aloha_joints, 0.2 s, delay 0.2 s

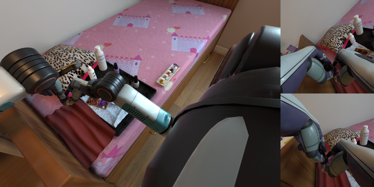R joints 2 12 -5 125 20 -57 60, 513 -112 192, 36 72 -59, 88 -47 -3, 4, tips 15 31 122, 16 67 123, 7 33 70, -7 29 64, -17 31 56. L joints 82 12 -89 103 38 -87 85, 517 -107 228, 0 0 -100, -99 11 0, 17, tips 16 -31 121, 23 -63 123, 6 -64 123, -9 -31 77, -18 -32 69. Torso joints 298. Camera 117 -59 615, 36 -47 -81, -79 -61 0
[1.430, 0.205, -1.558, 1.793, 0.660, -1.527, 1.478, 0.19, 0.016, -0.031, 0.121, 0.023, -0.063, 0.123, 0.006, -0.064, 0.123, -0.009, -0.031, 0.077, -0.018, -0.032, 0.069, 0.033, 0.210, -0.089, 2.179, 0.353, -1.002, 1.045, 0.05, 0.015, 0.031, 0.122, 0.016, 0.067, 0.123, 0.007, 0.033, 0.070, -0.007, 0.029, 0.064, -0.017, 0.031, 0.056, 0.298]

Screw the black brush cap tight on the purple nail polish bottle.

[1.477, 0.340, -1.588, 1.815, 0.829, -1.120, 0.947, 0.01, 0.016, -0.047, 0.116, 0.022, -0.055, 0.121, 0.006, -0.054, 0.119, -0.008, -0.030, 0.071, -0.016, -0.031, 0.062, 0.034, 0.210, -0.089, 2.180, 0.353, -1.003, 1.046, 0.00, 0.017, 0.053, 0.113, 0.019, 0.044, 0.117, 0.007, 0.033, 0.070, -0.008, 0.029, 0.063, -0.017, 0.031, 0.057, 0.298]
